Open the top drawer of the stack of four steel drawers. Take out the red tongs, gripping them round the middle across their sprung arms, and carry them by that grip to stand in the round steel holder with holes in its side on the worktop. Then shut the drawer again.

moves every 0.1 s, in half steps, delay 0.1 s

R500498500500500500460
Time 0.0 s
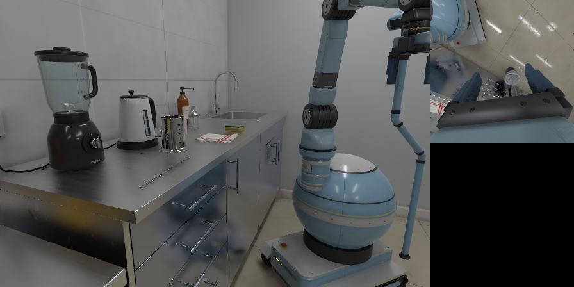C513 R642502439500600500535500406094e636420547

R485508502503498503460
R461522503506494506460
R435536501510488509460
R413548503513486512461
R401554503516484515500
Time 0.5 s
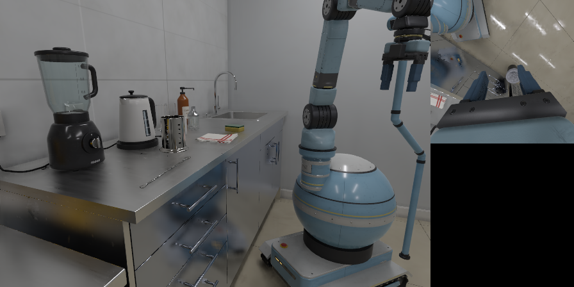C513 R632508439495600505541507409060e635421544

R401556503516484515500
R401556503516484517500
R399556503516484517500
R399554503516482515500
R399554503516482515500
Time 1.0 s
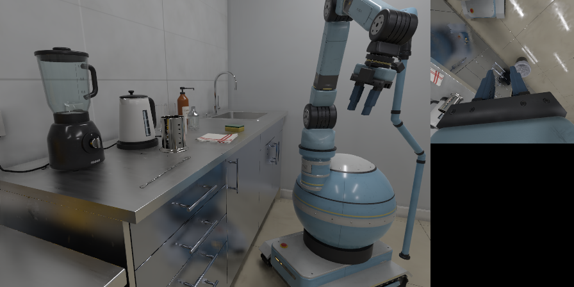C513 R605524440479596518551526418034e631425533

R399554503516484517500
R399556503516484517500
R399554503516484517500
R399554501516482517500e486530443
R399554501516482517500
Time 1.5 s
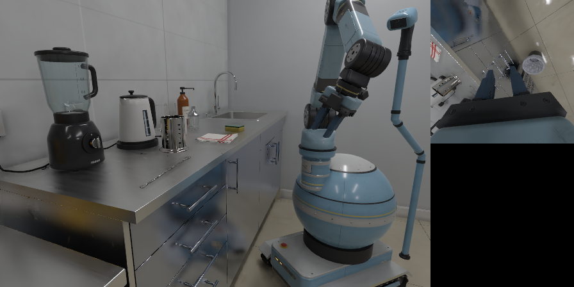C513 R578539441463589528558546432034e626431519

R401554501516482515500
R399552501516484515500
R400554499516484517500
R399554501516482517500
R400552499516482517500
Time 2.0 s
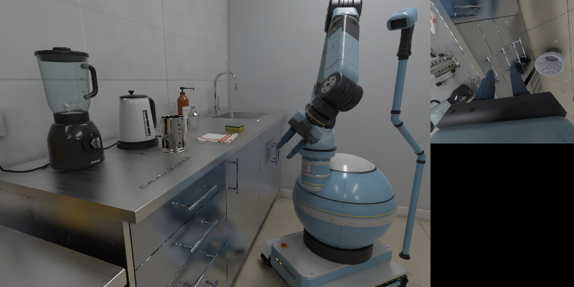C513 R551554441446577534559563450034e620440504

R398552498514482517500
R400552499514484517500
R402550500514484517500
R407548497514484515500
R423540500513486512500
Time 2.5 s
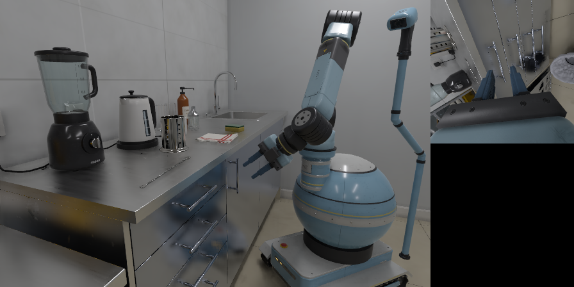C513 R522570441430563534555578470034e611457487

R444528500509490511500
R470514497504492507500
R488504498
hold
hold
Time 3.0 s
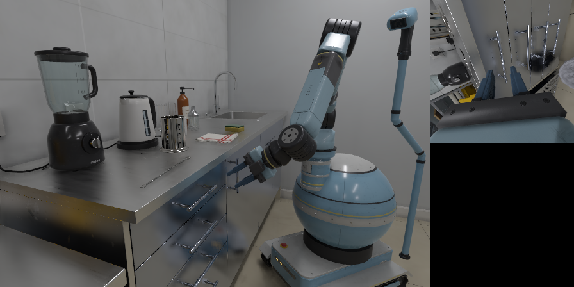C513 R514574441425557533553582477034e609462482

hold
hold
R502496501
R502494501
hold
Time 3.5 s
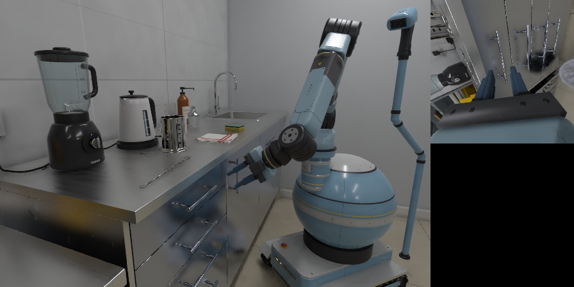C513 R514574441425557533553582477034e609462482

hold
R498500501
R482510505
R462524507
R444540512500502500500
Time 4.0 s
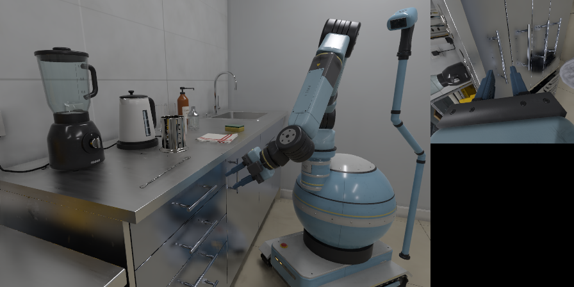C513 R511576442425557533553582477034e608463482

R433548515
R428550516
R435546516
R445538515
R458528514
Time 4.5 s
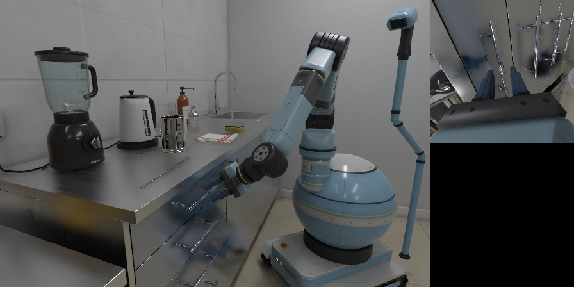C513 R494589446426557534552582476034e598474477

R469522514
R474516511
R486508506
hold
hold
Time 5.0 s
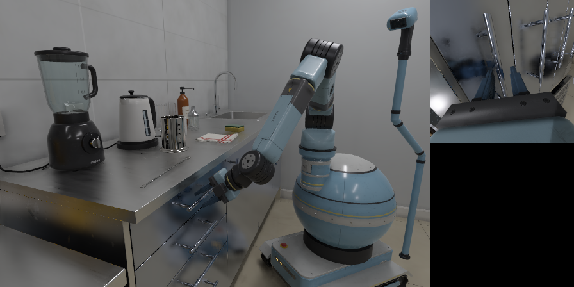C513 R487594448425557534552582476034e592480475

R502496501500500500465
hold
hold
hold
hold
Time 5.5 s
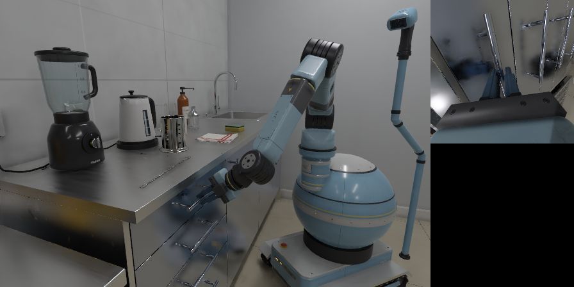C513 R487593448425557534552582476012e592480476

R502500499
hold
hold
R526500489
R553500476
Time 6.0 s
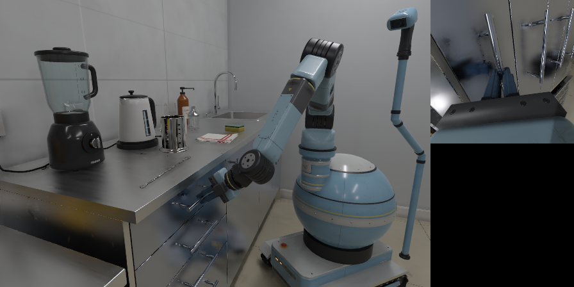C513 R488593448425557534552582476012e593479475

R584500463
R604500454
R606500455
R599500457
R599500457
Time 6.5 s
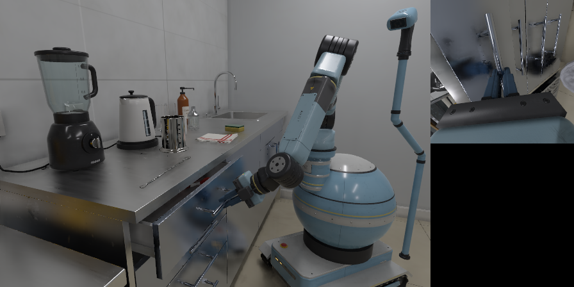C513 R508593439425557534552582476012e603478473

R601500457
R601500455
R599500457
R599500457
R601500457
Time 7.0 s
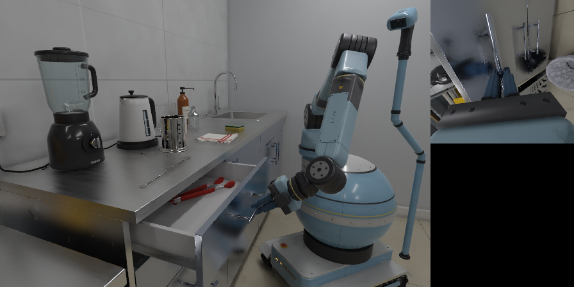C513 R532593428425557534552582476012e616477470

R601500457
R601500457
R601500457
R601500457
R601500457
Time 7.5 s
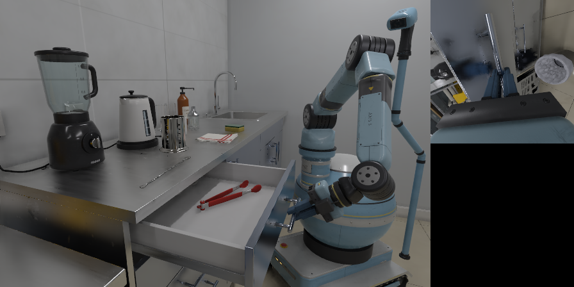C513 R557593417425557535552582476012e628479468

R601500457
R598500461
R593500461
R574500470
R552500480
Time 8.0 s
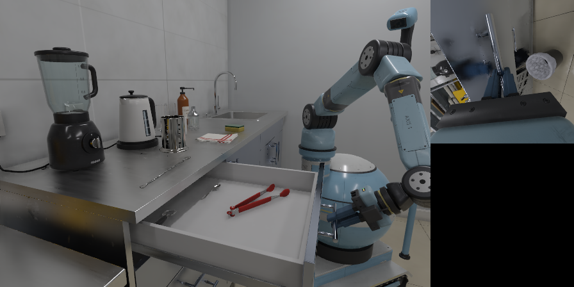C513 R580593406426557535552582476012e638483465

R528500492
hold
hold
hold
R506500500498498499523
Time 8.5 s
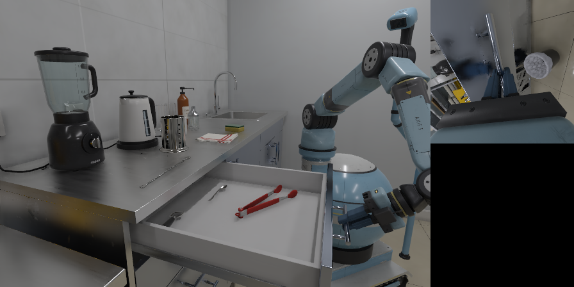C513 R585593404426557535552582476012e641484464

hold
R506500502
hold
hold
hold
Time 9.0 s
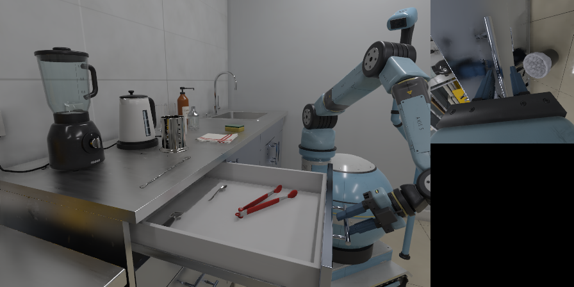C513 R585594404425557534552582476035e642484465

R510488495
R529474486
R538450484495502496500
R528424490489506488500
R509406498481510482500
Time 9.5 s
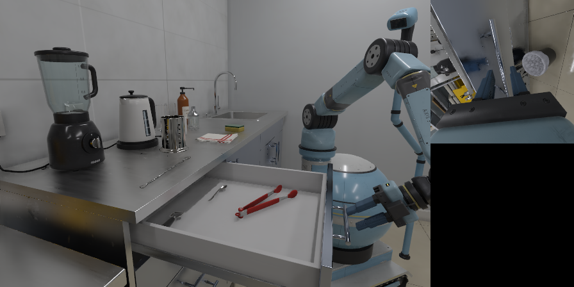C513 R591587402427560533554580474035e643481466

R495404509475512478500
R482416524474512475540
R472436544474512475500
R462458562474510475500
R458476577476510476500
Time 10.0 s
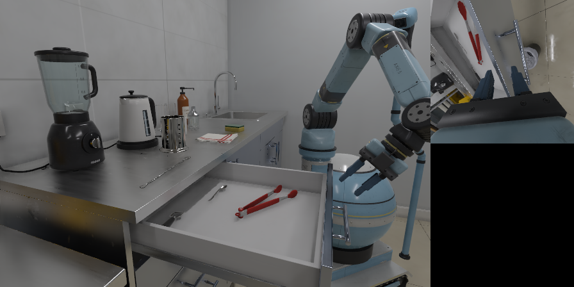C513 R587566408444580524564559452043e634458482

R452490588476512476500
R452498590477512478500
R452500590477510478500
R452502590477510478500
R451500592477510478500
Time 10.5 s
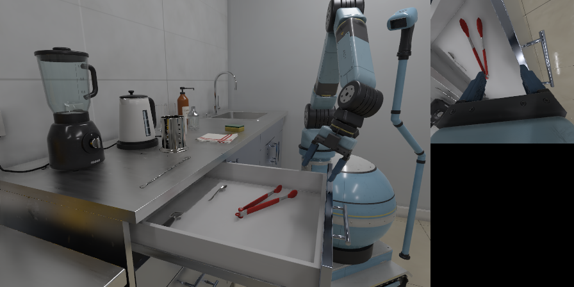C513 R575565431464593509569533435075e622440504

R452500590477510478500
R452498588479510479500
R454498584481510480500
R461498572482508482500
R472498552487506488500
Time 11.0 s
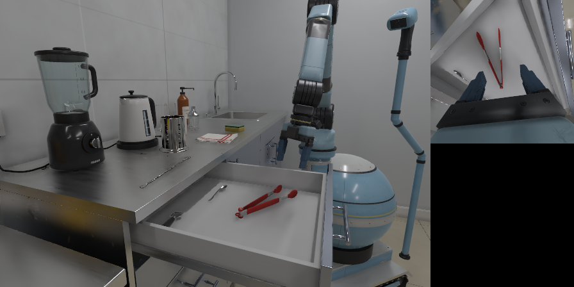C513 R562566454482598493566507425075e611430526

R484498531492504493500
hold
R499498504501500498500
hold
hold
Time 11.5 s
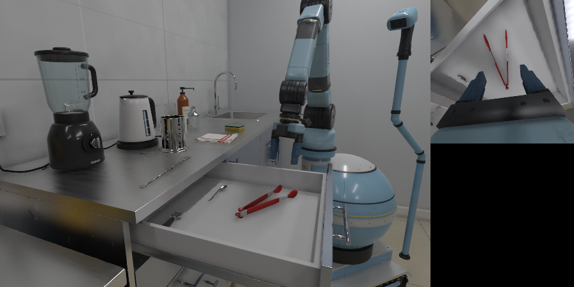C513 R559566460486598488564500424075e607428533

R486520490500500500497
R469544478
R454568467
R448574463500500500500
R452576467
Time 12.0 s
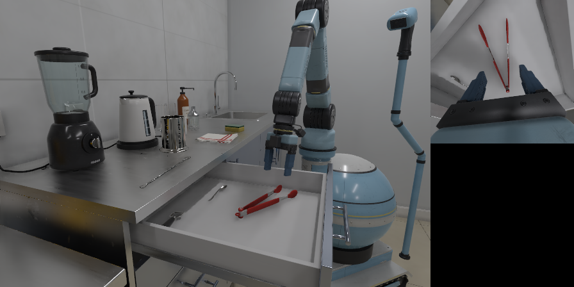C513 R551577454487598488564500424072e600433525

R463570476500500500500
R479562485
R490556493
R499550498
R500542500
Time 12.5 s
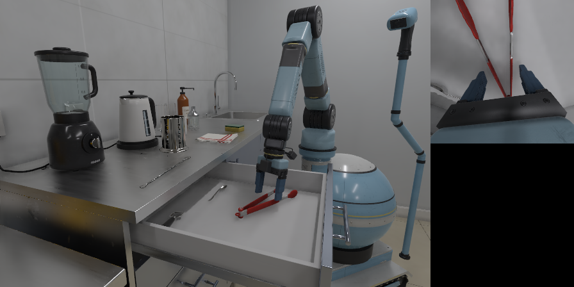C513 R544595450487599489564500423072e588445511

R502522501
hold
hold
R500498500
hold
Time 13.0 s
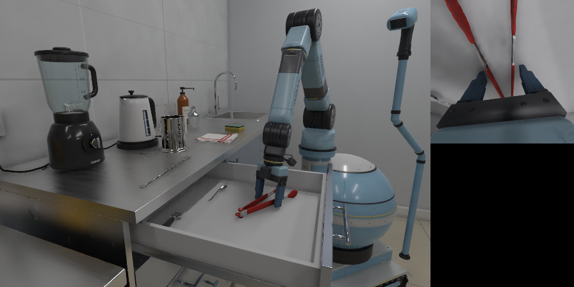C513 R544599450487598489564500424072e587449508

hold
R502496501500500500460
R502496501500500500460
R502496501500500500460
R500498500500500500460
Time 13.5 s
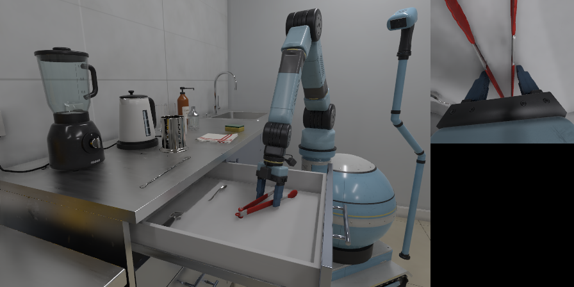C513 R544599450487598489564500424056e587449508

R500498500500500500460
R499498502500500500460
R501498502500500500490
R502498501500500500490
R502498499500500500492
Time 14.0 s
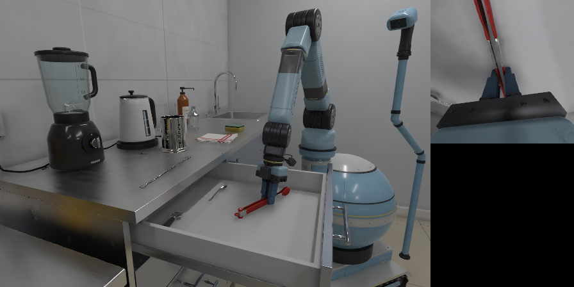C513 R544599450487598489564500424012e586449508

R500498500500500500494
R500498500500500500494
R500498500500500500495
R500498500500500500495
hold
hold
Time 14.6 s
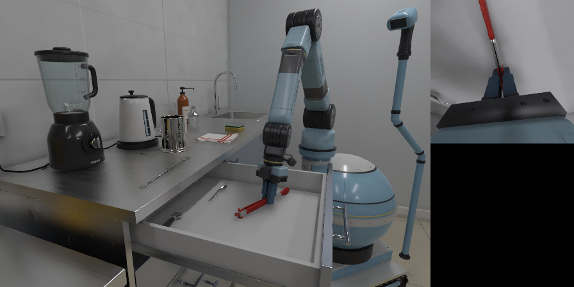C513 R544599450487599489564500424011e586449508

hold
hold
R500470500
R500440500
R499410502502500501500
R497398503504496501500
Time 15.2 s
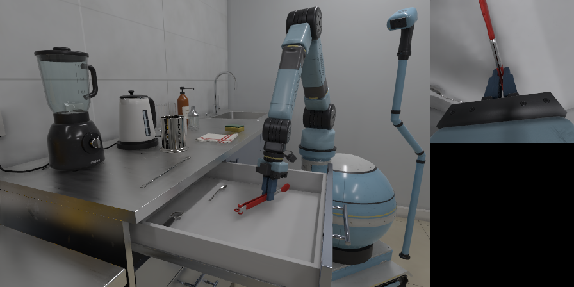C513 R544592450487599489564500424011e590443513

R487392509513490500500
R474398515521484498500
R467414519528480498500
R464424521529480500500
R463432520531478501500
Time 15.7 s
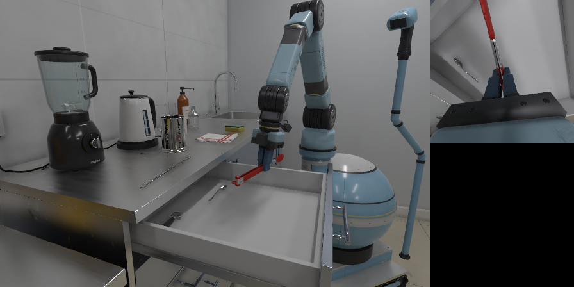C513 R540568453488599501572509432011e594437522

R462432522532478499500
R460432521532478499500
R458432523532478499500
R455434524532476499500
R453436525532476499500
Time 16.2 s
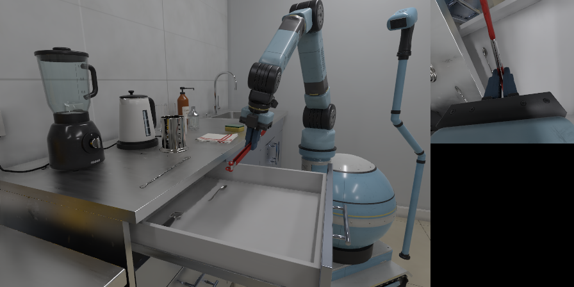C513 R528549459486595528585526455011e592438521

R451434525531478501500
R447434524531478501500
R444436527532478499500
R441438528532478499500
R437436529531476501500
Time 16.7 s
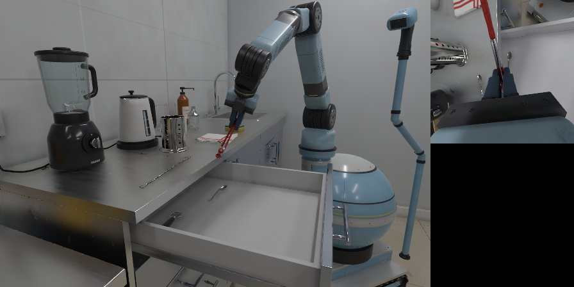C513 R515534465479585548592534480011e590440518

R435436528531476501500
R432438530531478501500
R431440529531478501500
R430438531532478499500
R430438531532476499500
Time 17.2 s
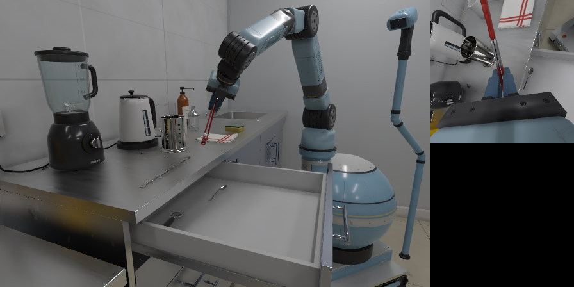C513 R498518473468570564593535509011e585444516

R431438529531476501500
R431436527529478500500
R433438528529478500500
R436442525527480500500
R452454519523484501500
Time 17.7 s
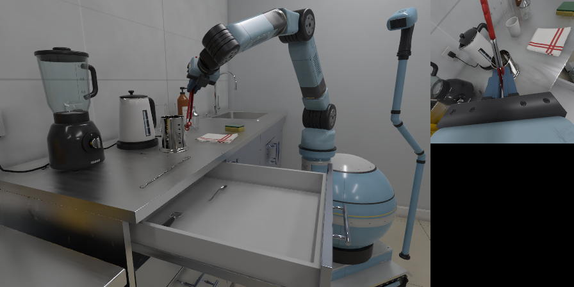C513 R479503480455551573589527537011e581447515

R467468513515488500500
R485482508508492502500
R495492503
hold
R502496501
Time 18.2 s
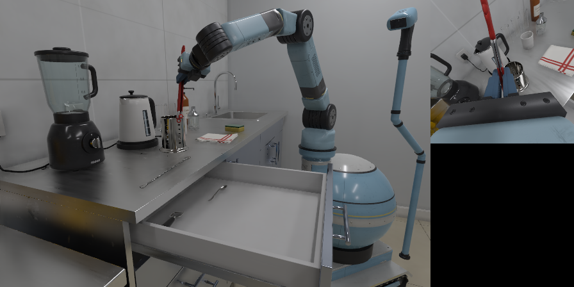C513 R471496483447542574585522548011e580447515

hold
R497494511504498499500
R486490531511492499500
R474484553519486499500
R465480567527480500500
R461478574530478499500
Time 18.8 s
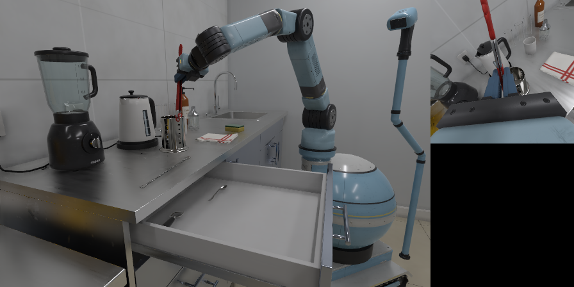C513 R467495489444537574582518554011e581445518

R462478578532478499500
R466498569527480500500
R474536551521484500500
R485572529512490502500
R494596513
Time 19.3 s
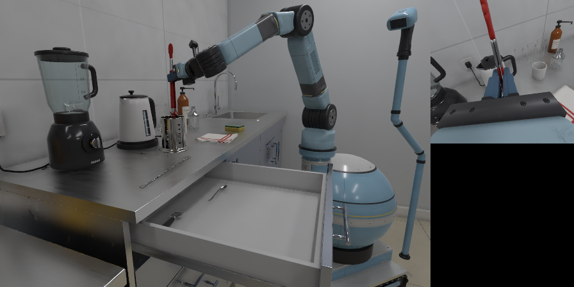C513 R458495507431519570571501570011e582440525

R501600502
R502592499
R502572501
R502552501
R502538501
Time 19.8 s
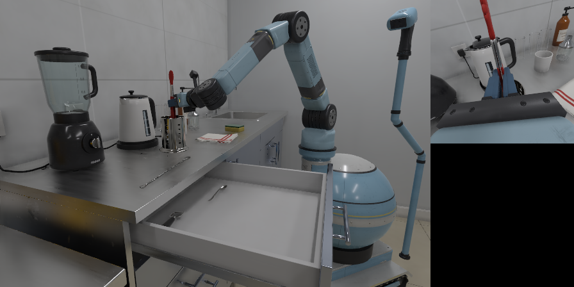C513 R457519509429517569570500571011e576447518

R502530501
R502522501
hold
hold
hold
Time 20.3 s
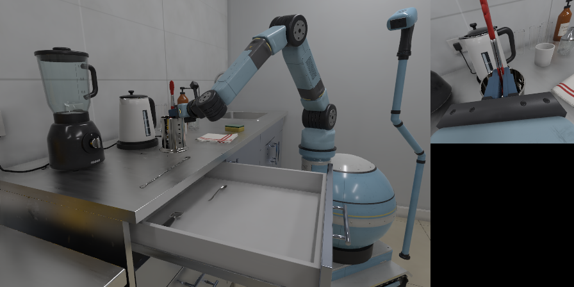C513 R457527509430517569570500571011e574451516

hold
R500496500500500500540
R500496500500500500540
R502498501500500500540
R502496501500500500529
R502496501
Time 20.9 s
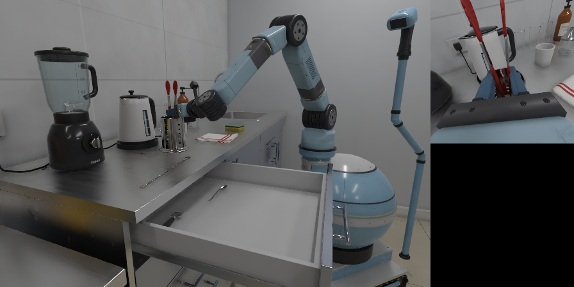C513 R457527509430517569570500571039e574451516

hold
hold
hold
hold
hold
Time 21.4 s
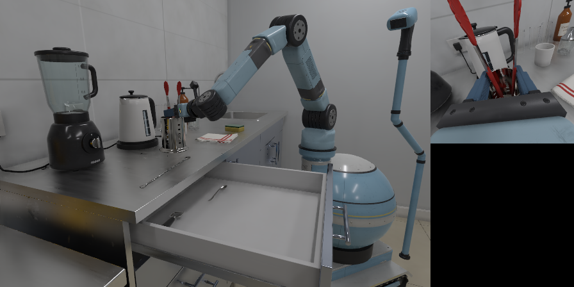C513 R457527509430517569570500571056e574451516

hold
R520492481500500500509
R543488461500500500460
R566486441499498498460
R577492433497498495460
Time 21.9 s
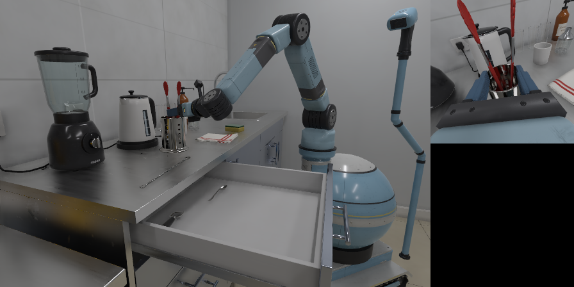C513 R463526503429518569570500572063e576450515

R585504427494498492460
R587516428491496487460e528486496
R587522432490494484460
R587528432489494482500
R588530431489494482500
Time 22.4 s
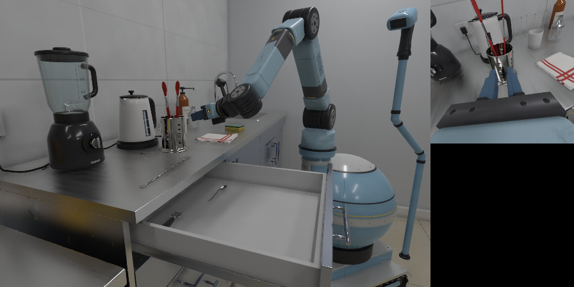C513 R485530484429529564566498575018e585446513

R589528433488494484500
R590528431488494484500
R589528433489494482500
R590528431487492481500
R589528433487492481500
